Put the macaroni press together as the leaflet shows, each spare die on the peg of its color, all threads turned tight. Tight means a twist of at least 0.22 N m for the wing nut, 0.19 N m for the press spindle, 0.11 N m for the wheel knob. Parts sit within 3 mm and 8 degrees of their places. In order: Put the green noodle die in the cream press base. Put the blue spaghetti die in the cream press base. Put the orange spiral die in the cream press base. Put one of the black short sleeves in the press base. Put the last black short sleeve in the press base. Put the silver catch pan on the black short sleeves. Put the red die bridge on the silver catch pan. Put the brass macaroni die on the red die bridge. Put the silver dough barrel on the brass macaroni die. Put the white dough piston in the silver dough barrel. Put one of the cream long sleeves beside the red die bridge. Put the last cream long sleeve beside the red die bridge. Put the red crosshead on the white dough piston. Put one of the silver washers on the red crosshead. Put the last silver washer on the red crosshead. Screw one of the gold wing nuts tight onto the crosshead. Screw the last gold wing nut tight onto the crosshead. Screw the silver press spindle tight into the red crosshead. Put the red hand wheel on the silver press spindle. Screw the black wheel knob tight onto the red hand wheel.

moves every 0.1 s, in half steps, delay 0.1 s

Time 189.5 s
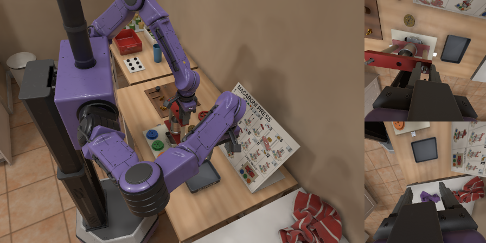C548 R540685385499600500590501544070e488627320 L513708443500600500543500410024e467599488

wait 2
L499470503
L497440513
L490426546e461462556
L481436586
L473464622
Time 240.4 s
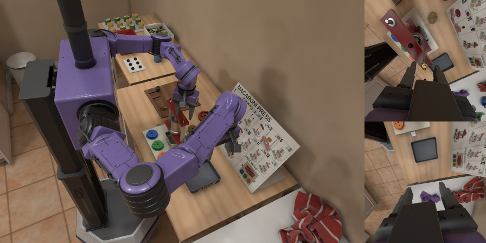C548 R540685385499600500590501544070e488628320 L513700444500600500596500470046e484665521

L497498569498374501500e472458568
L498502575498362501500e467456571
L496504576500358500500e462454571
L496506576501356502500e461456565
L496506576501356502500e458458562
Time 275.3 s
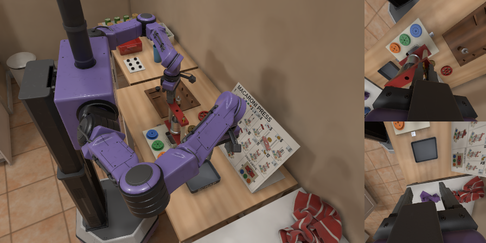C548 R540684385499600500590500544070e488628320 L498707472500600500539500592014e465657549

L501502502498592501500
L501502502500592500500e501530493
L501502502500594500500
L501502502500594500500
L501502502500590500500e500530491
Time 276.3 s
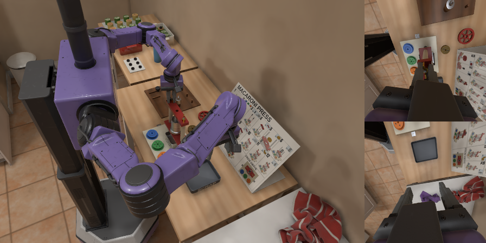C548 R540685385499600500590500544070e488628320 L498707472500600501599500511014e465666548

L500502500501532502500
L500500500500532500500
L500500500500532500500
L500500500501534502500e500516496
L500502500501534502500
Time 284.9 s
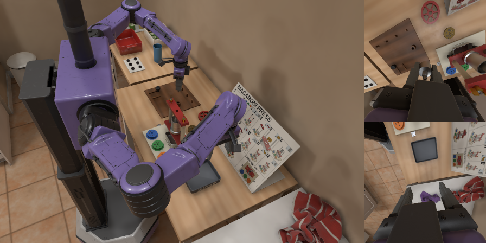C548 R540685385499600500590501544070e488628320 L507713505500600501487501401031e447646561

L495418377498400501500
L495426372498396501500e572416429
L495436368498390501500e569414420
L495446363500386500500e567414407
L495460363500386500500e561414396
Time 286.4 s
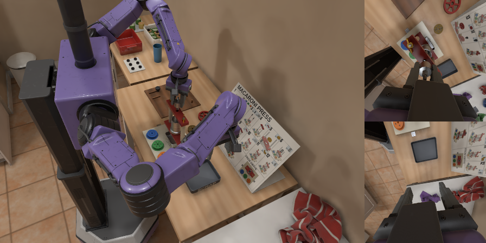C548 R540685385499600500590501544070e488628320 L506698458500600500594500465031e470613528

hold
hold
L498500501
L498504501498498501500e496492497
L498506501e496488493
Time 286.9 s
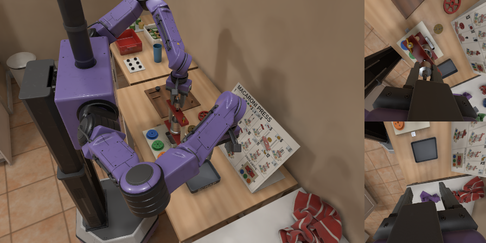C548 R540685385499600500590501544070e488628320 L506698457500600500594500465031e470613528

L498508501e495484489
L497508499e495484487
L497512499e497486486
L497512499e497486486
L500514500e499486485
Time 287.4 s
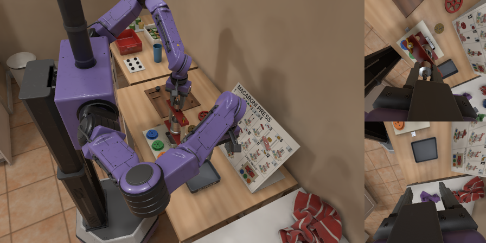C548 R540685385499600500590501544070e488628320 L505700457499600499594500466031e469611526

L500514500e500490487
L500514500
L500512500
hold
hold
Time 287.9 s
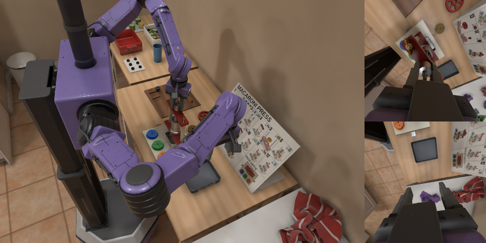C548 R540685385499600500590501544070e488628320 L505703457499600499594500466031e470610523

hold
L500502500500548500500
L500502500499598498500e515542528
L500502500499640498500
L500502500499658498500e522572543
L500502500499664498500
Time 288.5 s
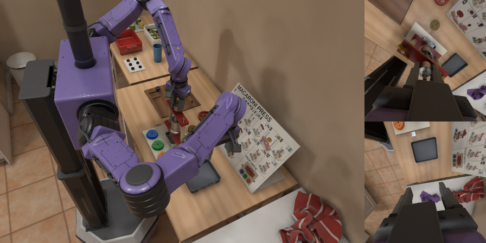C548 R540685385499600500590501544070e488628320 L505703457499600500576500435031e471614526

L500502500497666499500e518576536
L500502500497666499500
L500502500498666501500e515574528
L500502500498666501500
L500502500498664501500e511570521
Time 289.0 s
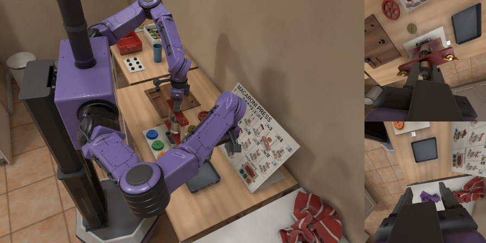C548 R540685385499600500590501544070e488628320 L505703457499600501477500403031e474626532

L500502500498664501500
L500502500498664501500e508570516
L500502500498666501500
L500502500498666501500e505572513
L500502500498666501500
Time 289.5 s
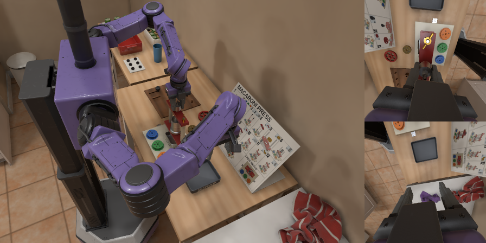C548 R540684385499600500590501544070e488628320 L505703457500600501403500475031e476638535

L500502500498664501500e502568508
L500502500498664501500
L500502500500664500500e502570499
L500502500500666500500
L500502500500666500500e501568493
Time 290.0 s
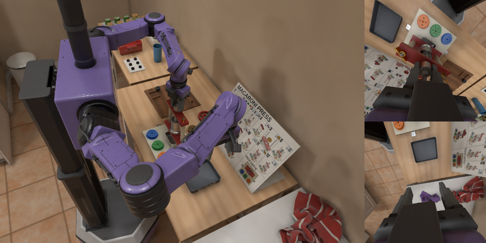C548 R540684385499600500590501544070e488628320 L505703457501600500434500575031e477650537

L500502500500666500500
L500502500500664500500e497566490
L500502500500664500500
L500502500500664500500e494570485
L500502500500666500500
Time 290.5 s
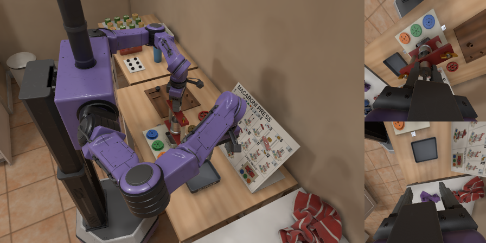C548 R540684385499600500590501544070e488628320 L505703457500600500536500593031e477663536

L500502500500666500500
L500502500500666500500e492564480
L500502500500664500500
L500502500500664500500
L500502500500656500500e491558473
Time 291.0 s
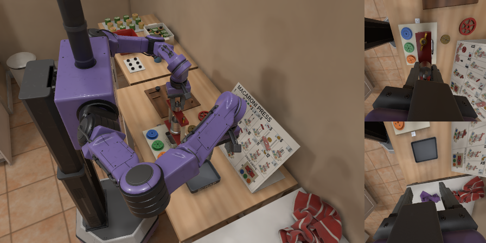C548 R540685385499600500590501544070e488628320 L505704457500600499598500521031e475674532

L500502500500616500500
L500502500500570500500
hold
hold
hold
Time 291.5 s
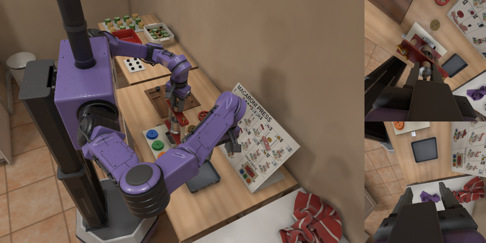C548 R540685385499600500590501544070e488628320 L505704457500600500582500442031e474682528

hold
L500498500
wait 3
L500500500500452500510
L500502500500404500500
L500504500500362500500e506458524
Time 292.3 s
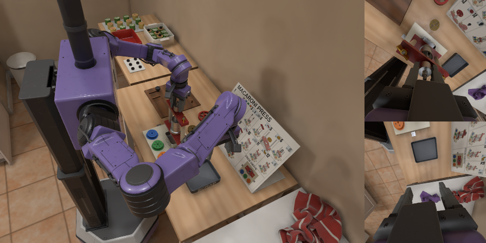C548 R540685385499600500590501544070e488628320 L505704457500600500583500444041e474681528

L501504502500346500500
L501502502500342500500e506450524
L500500500500340500500
L500498500500338500500e506442520
L500498500500338500500
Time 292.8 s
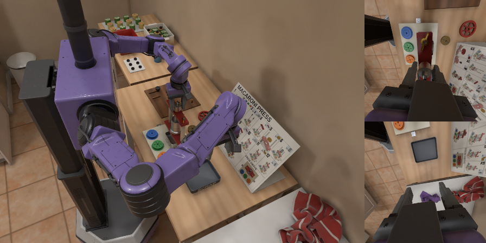C548 R540685385499600500590501544070e488628320 L505704458500600500593500536041e476672533

L500498500500338500500e504442516
L498500501500340500500
L498500501500340500500e504444507
L500498500500340500500
L500498500500338500500e501440506
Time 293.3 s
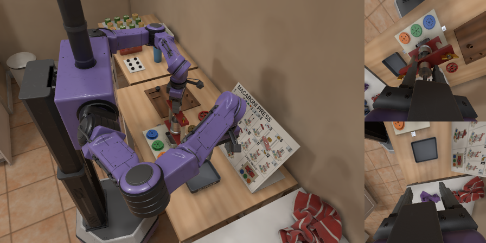C548 R540685385499600500590501544070e488628320 L505704457500600500513500599041e477660536

L500498500500338500500e501442502
L500500500500338500500
L500500500500338500500e499440498
L500500500500338500500e498440496
L500500500501338502500
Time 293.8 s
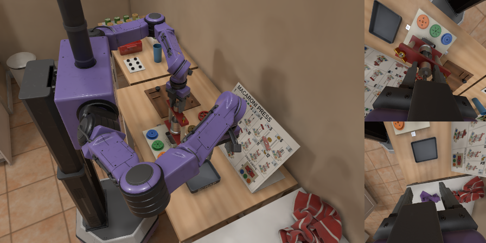C548 R540685385499600500590501544070e488627320 L505704457500600500426500567041e477648536

L500498500501340502500e496442493
L500500500500340500500
L500498500500340500500e494446492
L500500500500338500500
L500498500500338500500e493444486
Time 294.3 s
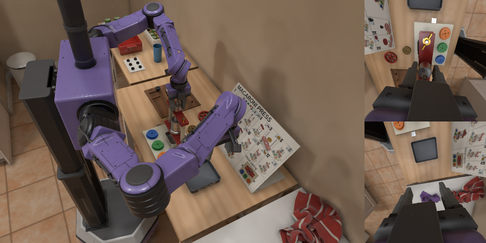C548 R540685385499600500590501544070e488628320 L505704457500600501409500458041e476637535

L500500500500338500500
L500500500500338500500e489442483
L500500500500340500500
L500498500500340500500e485440476
L499498503500340500500
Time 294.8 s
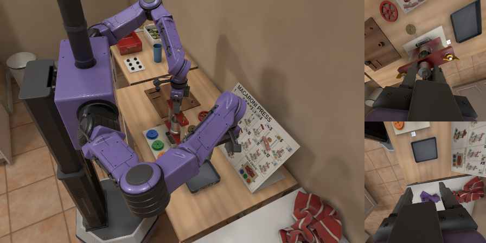C548 R540685385499600500590501544070e488628320 L505704457500600500494500400041e475625531

L499498503500338500500e481438472
L498500501500338500500
L499500498500338500500e474420446
L499500498500346500500e461398415
L500498500500386500500e462412421
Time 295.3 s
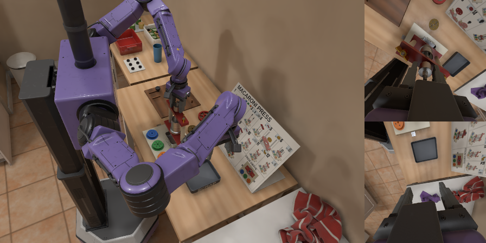C548 R540685385499600500590501544070e488628320 L505704457499600500585500447041e471612525

L503498501
hold
hold
hold
L499500503500500500500
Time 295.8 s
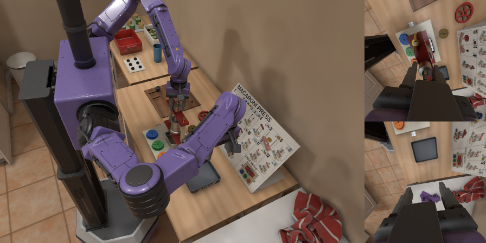C548 R540685385499600500590501544070e488628320 L505704457500600500600500494041e466601515

L498500501500508500481e496496497
L498500501500550500500e500502504
L500500500500598500500
L500500500500640500500e520542544
L500500500500658500500
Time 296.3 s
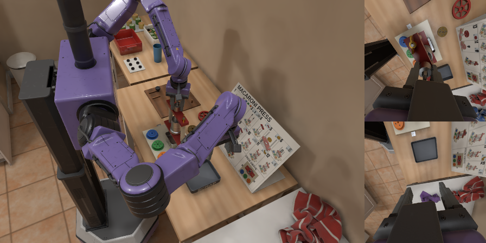C548 R540685385499600500590501544070e488628320 L505704457500600500597500476031e466602515

L500500500500666500500e528568560
L500500500498668501500
L500500500498668501500e526574554
L500500500498668501500
L500500500498668501500e519570542
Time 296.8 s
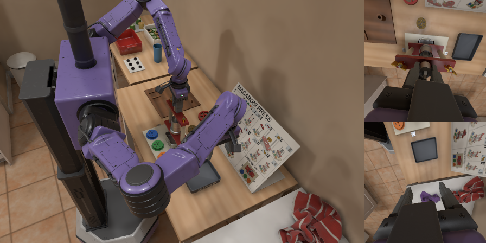C548 R540685385499600500590501544070e488628320 L505704457499600500525500403031e471613525

L500500500498668501500e518572536
L500500500498668501500
L500500500498668501500e514574531
L500500500498668501500
L500500500498668501500e511572521
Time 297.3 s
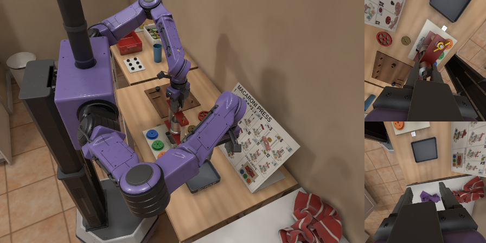C548 R540685385499600500590501544070e488628320 L505704457500600501424500435031e475626532

L500500500498668501500
L500500500498670501500e506566517
L500500500498670501500e506568512
L500500500500670500500
L500500500500668500500e503564510
